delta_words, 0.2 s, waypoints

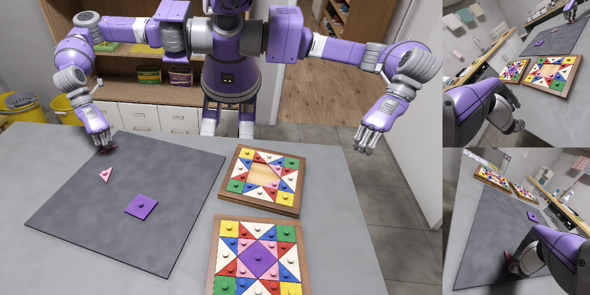R -377 606 684, 0 100 0, 64 0 -77, 2, tips 15 35 125, 16 60 126, 7 44 74, -10 40 65. L 383 488 554, 0 100 0, 73 0 68, 25, tips 15 -27 124, 21 -67 125, 4 -67 125, -12 -67 122. Base. Camera 638, 0 67 74, 100 -1 0

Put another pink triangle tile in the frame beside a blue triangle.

R right 0 close 2t501506498i501493498m500500497r500500497 L right 0 close 1t500500500i500500499m500501500r500500500 B500500500
